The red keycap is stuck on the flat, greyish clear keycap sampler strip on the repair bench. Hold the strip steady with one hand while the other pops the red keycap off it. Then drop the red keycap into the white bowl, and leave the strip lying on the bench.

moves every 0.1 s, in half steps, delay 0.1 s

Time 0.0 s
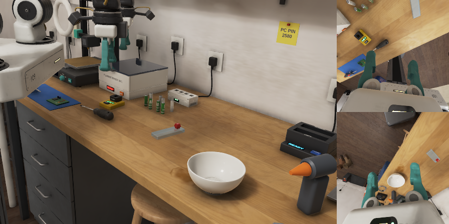C522 R468550446500600500502500600072e400460444 L468555531500600500498500400072e402460533

R498498499 L498498499
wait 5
R509510513500488500460 L502508499501498498489
R523524528502472499460 L509518498501494498500e519504512
R540540548504454499473 L520530496503490497500
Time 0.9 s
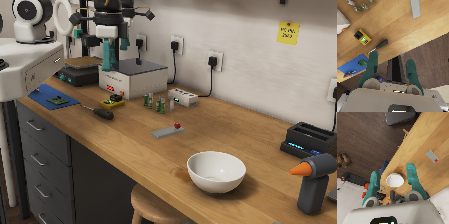C522 R471554450500600501490499599032e403460444 L469557530500600501500501400061e404460533

R551546559507444498500 L527538494504486495500
R558552570507438498500 L529544486502486492500
R559552576507434496500 L528544483503486490500
R555554579508430494500 L527544479505486489500
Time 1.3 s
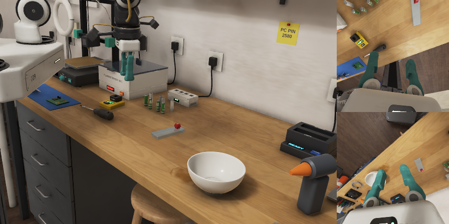C522 R482564463499600505450495586031e418465447 L475566528505600504510503401061e413462536

R555552581511430493500 L526544476505484489500
R555552581511430493500 L525542474505484489500
R554552583511432491500 L525542474505486489500
R552554583511432491500 L525542474505486489500
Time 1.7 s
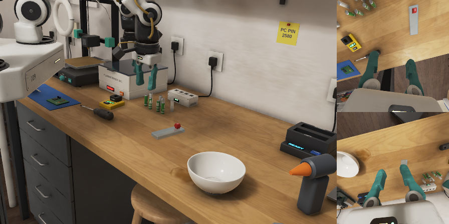C522 R494575480499599511416493554031e433474451 L481575523510599508521506402061e422466535

R550554584512430489500 L523542473505486489500
R548556583512432487500 L523542471506486487500
R548556583512432487500 L523542471506486487500
R547560581511432484500 L521542471504484487500
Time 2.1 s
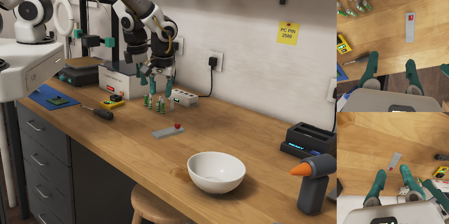C522 R504586496498598518401497510031e446488454 L486584518517598513531507405061e430471530

R545564580511430484500 L521542471504484487500
R541568579512432483500 L521542473504486487500
R538570574513434483500 L521542473506486487500
R531572564512440481500 L521544473505486485500
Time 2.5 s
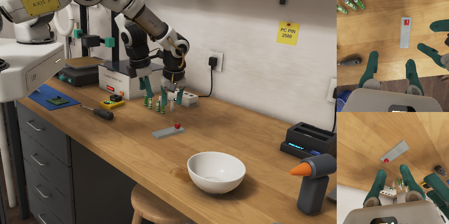C522 R512600511498597525407507465031e454509459 L490593512523596517541507409061e436477520

R523568549512448483500 L520544475505486485500
R513556533508460486500 L520544475505486485500
R507540519505472489500 L520544477505486485500
R502522509504484493500 L516546480505488483500
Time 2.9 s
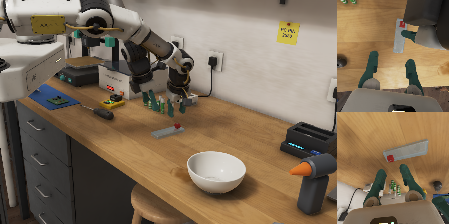C522 R515611517499596529419516443031e456524463 L494602508530593522550504414061e439485508

L518548482505488483500
L515542486503488484500
L513538491502490486500
L510528495502492488500
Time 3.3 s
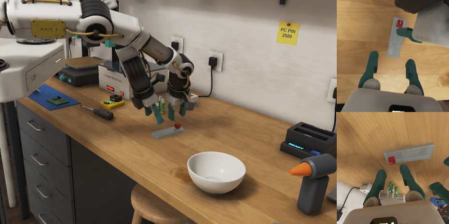C522 R515611517499595530420517442031e456526463 L497610505535590526556501417061e439496495

L507520498
L502508499502498494500
hold
hold
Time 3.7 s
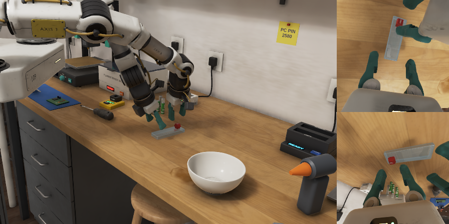C522 R515611517499595530420517442031e456526463 L498613505538588527559500419061e438500491

hold
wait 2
R496496501 L498496499
hold
hold
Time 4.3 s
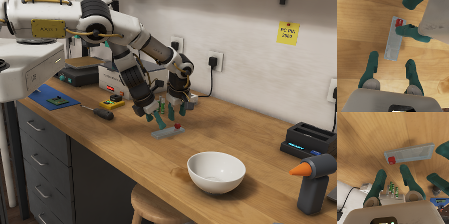C522 R515611517499595530420517442031e456525463 L498613505538588527558500419061e438500491

hold
hold
Le515496519
Le522492532
L498498501e526490539
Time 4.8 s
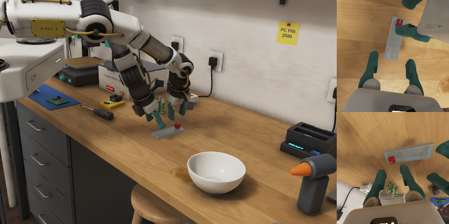C522 R515611517499595530420517442031e456525463 L498613505539588528558500419061e440499493

Le524492539
R498502501 L503508505
R501514502 L511526512e527526521
R505524506 L516542515499500502500e528542511
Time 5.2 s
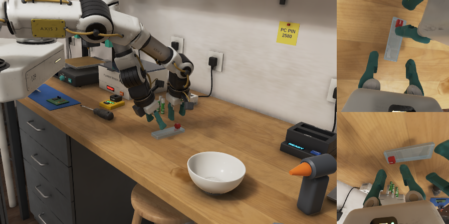C522 R515612517499596530420517442031e456527464 L499615506539588528558500419061e444499498

R505530504 L512546514
R501526502 L506536508
R498514499 L499520502e514518510
Le518502530
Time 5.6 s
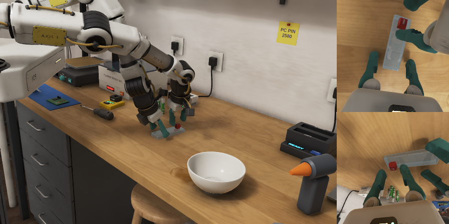C522 R516617518499595530420517442031e455534466 L501623508538588528558500419061e447506499

R496498499 Le523498542
hold
Le509502517
R496500499e500510492 L498498499500500500460
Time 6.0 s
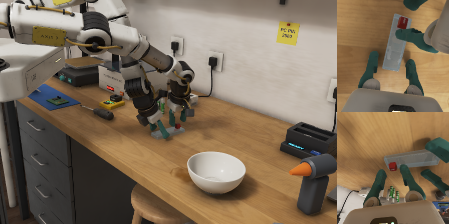C522 R516617518499596530420517442031e455534466 L501623508538588527558500419061e450506504

R498506499 L498500501500500500460
R498516499 L498502499500500500460
R498516499
R496512501
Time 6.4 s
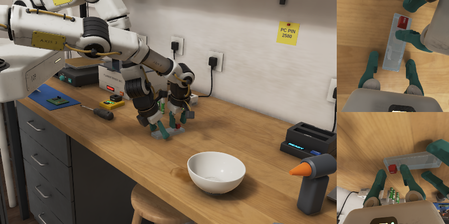C522 R516620518499596530420517442031e454538466 L501623508538588528558500419049e450506505

L498498501500500500460
R496500499 L496498501500500500490
L496498499500500500490
L498498499501500498490
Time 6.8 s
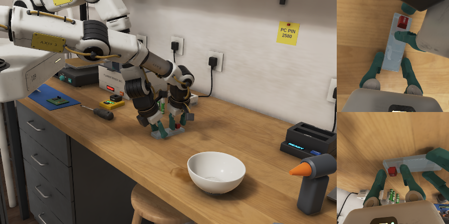C522 R516621518499596530420517442031e454539467 L501623508538588527558500419038e450506504

hold
hold
L498498499500500500500
hold
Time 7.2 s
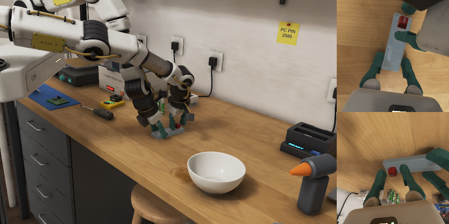C522 R516621518499596530420517442031e454539467 L501623508538588528558500419038e450506504

hold
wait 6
R496500499500500500469
hold
hold
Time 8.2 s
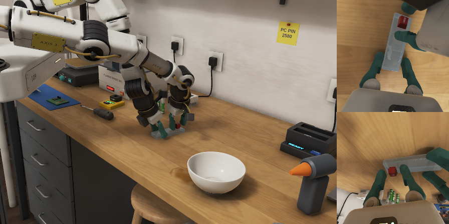C522 R516621518499596530420517442031e454539467 L501623508538588528558500419038e450506504

hold
hold
hold
hold
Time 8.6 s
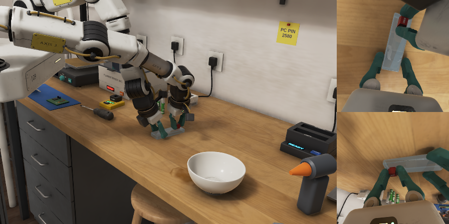C522 R516621518499596530420517442014e454539467 L501623508538588528558500419038e450506504

R496496499
R496492499
R496486499
R494484498
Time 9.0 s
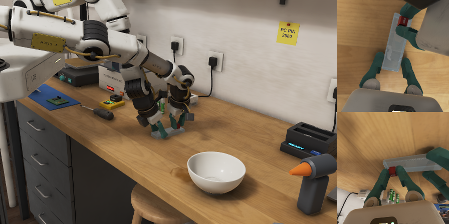C522 R516620518499596530420517442013e454538466 L501623508538588528559500419038e450506504

R496480499
R496476499
R496472499
R496470499
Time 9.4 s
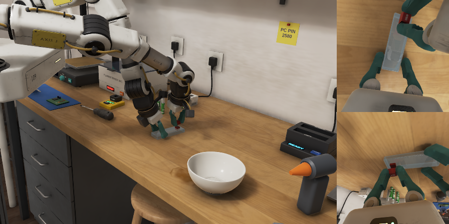C522 R516616518499596530420517442013e455533465 L502623508538588528558500419038e450506504

R496474499
R496480499
R496490499500500500500
R498494499
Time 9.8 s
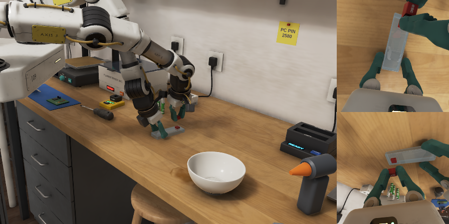C522 R516612518499596530420517442013e456529464 L501623508538588528558500419038e450506504

hold
hold
R501482484499500498500 L498498501500500500522
R505466464497502497500
R513454435493502494500
